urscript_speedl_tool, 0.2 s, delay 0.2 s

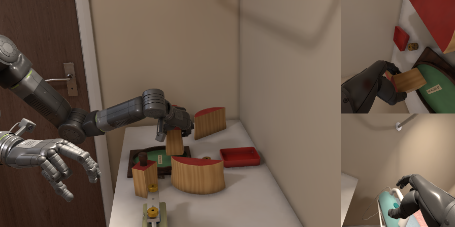R -195 373 639, 61 77 -21, 72 -64 -25, 70, tips 15 4 125, 23 89 126, 6 89 125, -10 40 66, -22 39 59. L -15 532 1239, -23 69 68, -97 -14 -19, 51, tips 16 -14 124, 24 -79 125, 6 -80 125, -10 -43 55, -22 -42 51. Base. Camera 653, -2 35 94, 100 6 0

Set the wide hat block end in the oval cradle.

speedl(in_tool([0.000, 0.000, 0.000, 0.00, 0.00, 0.00]), a=5) # right
rq_move(68) # right
set_thumb([0.000, 0.000, 0.000]) # right
set_index([0.000, 0.000, 0.000]) # right
set_middle([0.000, 0.000, 0.000]) # right
set_ring([0.000, 0.000, 0.000]) # right
set_little([0.000, 0.000, 0.000]) # right
speedl(in_tool([0.029, -0.011, 0.022, 0.05, 0.05, -0.01]), a=5) # left
rq_move(159) # left
set_thumb([0.000, 0.000, 0.000]) # left
set_index([0.000, 0.000, 0.000]) # left
set_middle([0.000, 0.000, 0.000]) # left
set_ring([0.000, 0.000, 0.000]) # left
set_little([0.000, 0.000, 0.000]) # left
set_base([0.000, 0.000, 0.00])
